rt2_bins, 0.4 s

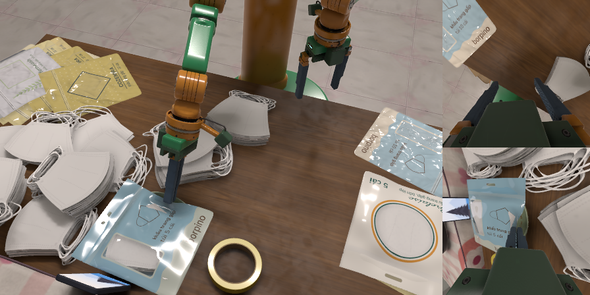R 353 -415 47, 36 -35 -86, -61 61 -51, 2. L 226 -28 103, 0 0 -100, 0 -100 0, 80. Camera 808 -473 755, -59 22 -78, 34 94 0

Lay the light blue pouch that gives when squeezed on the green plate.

0 129 127 131 128 128 128 195 128 128 128 128 128 128 0
